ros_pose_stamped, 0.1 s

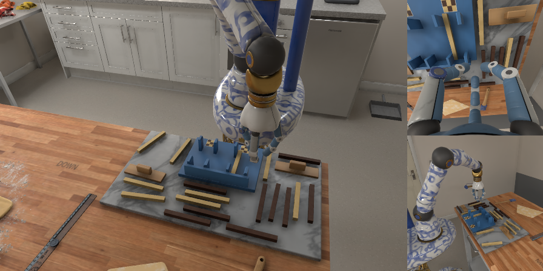R 463 94 136, -1 3 -100, 58 81 2, 24, tips 0 -20 146, 18 10 147, -17 10 147. Base. Camera 1013 133 625, -74 -24 -63, -29 96 -3
pose: {position: {x: 0.4627, y: 0.0939, z: 0.1359}, orientation: {x: -0.307, y: -0.951, z: -0.013, w: 0.007}}
gripper: {position: 0.0242}
thumb: {thumb_x: 0.0000, thumb_y: -0.0200, thumb_z: 0.1462}
index: {index_x: 0.0176, index_y: 0.0100, index_z: 0.1469}
middle: {middle_x: -0.0172, middle_y: 0.0100, middle_z: 0.1467}
base: {forward: 0.0000, left: 0.0000, turn_left: 0.000}

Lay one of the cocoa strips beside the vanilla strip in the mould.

pose: {position: {x: 0.4905, y: 0.1345, z: 0.1270}, orientation: {x: -0.196, y: -0.981, z: -0.009, w: 0.004}}
gripper: {position: 0.0243}
thumb: {thumb_x: 0.0000, thumb_y: -0.0198, thumb_z: 0.1462}
index: {index_x: 0.0175, index_y: 0.0100, index_z: 0.1469}
middle: {middle_x: -0.0171, middle_y: 0.0101, middle_z: 0.1467}
base: {forward: -0.0002, left: -0.0001, turn_left: 0.000}
